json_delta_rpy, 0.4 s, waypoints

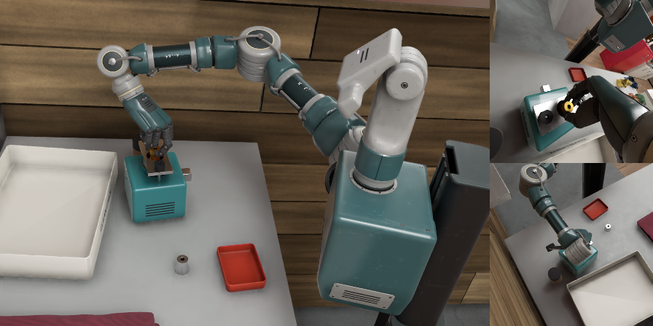R 516 -258 175, -1 1 -100, -95 32 1, 15, tips 14 29 124, 25 59 126, 6 59 125, -10 41 58, -21 41 53. Base. Camera 183 780 953, 9 -80 -59, -98 -19 11

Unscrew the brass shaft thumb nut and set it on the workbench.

{"arm": {"position": {"x": -1.6, "y": -3.3, "z": -1.6}, "rotation": {"roll": 0.1, "pitch": -0.5, "yaw": 53.6}, "grip": 0.01, "thumb": {"thumb_x": 3.1, "thumb_y": 24.3, "thumb_z": -8.6}, "index": {"index_x": -3.1, "index_y": -13.2, "index_z": -4.8}, "middle": {"middle_x": -0.3, "middle_y": -8.2, "middle_z": -3.8}, "ring": {"ring_x": -0.5, "ring_y": 0.5, "ring_z": -0.6}, "little": {"little_x": 0.0, "little_y": 0.9, "little_z": -1.9}}, "base": {"forward": 0.1, "left": -0.2, "turn_left": 0.0}}
